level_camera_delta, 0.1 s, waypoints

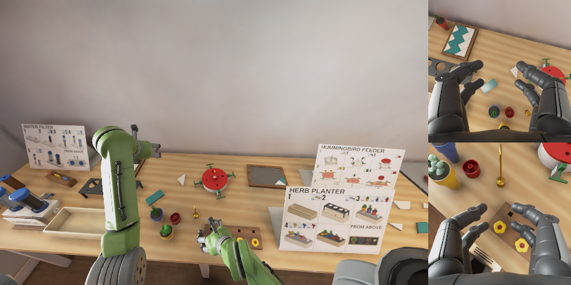R -24 678 217, -38 77 50, 80 0 60, 38, tips 18 -27 147, 18 27 146, -18 28 146, -18 -27 146. L -285 433 439, -11 77 63, 98 0 18, 54, tips 18 35 147, 18 -35 147, -18 -36 147, -18 36 147. Base. Camera 767, 0 65 76, 100 0 0

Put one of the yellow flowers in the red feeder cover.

R501531498500500500501i500500500m500500500r500500500 L501500499500500500499t500500500i500500500m500499500r500501500 B501500500
